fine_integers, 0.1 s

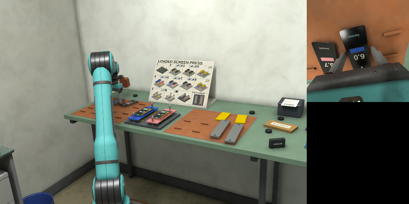R 844 225 19, 0 0 -100, 32 95 0, 75. Base. Camera -1101 -532 683, 92 23 -32, 22 -97 -7
84432,22536,1918,5124,30971,-11,7500,0,0,0

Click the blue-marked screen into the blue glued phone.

84485,22479,1954,5125,30981,-30,6000,-9,-3,0
